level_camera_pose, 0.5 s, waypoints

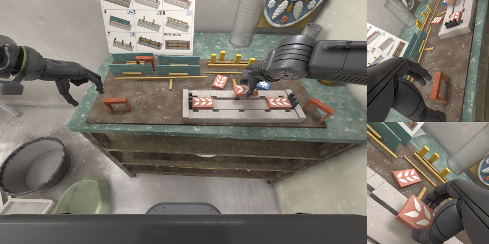R 211 363 379, 0 100 0, 1 0 100, 40, tips 13 12 104, 20 64 105, 5 64 105, -8 34 48, -18 34 44. L -259 303 289, 0 100 0, -70 0 -71, 56, tips 13 -5 105, 20 -73 105, 5 -73 105, -8 -34 56, -18 -33 50. Base. Head 0 56. Camera 1183, 0 83 56, 100 0 0
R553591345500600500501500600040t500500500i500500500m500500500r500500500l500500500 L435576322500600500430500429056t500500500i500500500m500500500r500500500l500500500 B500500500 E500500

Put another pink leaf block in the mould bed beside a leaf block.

R536593338500600500500500600025t501512499i499493499m500493498r499501499 L435576322500600499430500429056l501500499
